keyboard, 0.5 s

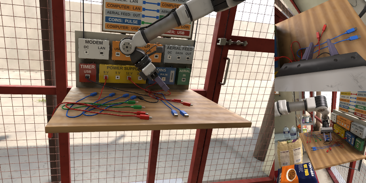R 126 162 714, 72 70 2, 3 0 -100, 44. Base. Camera 231, 2 26 97, 100 -7 0

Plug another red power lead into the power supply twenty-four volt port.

> d30 f17 w8 e1 x21
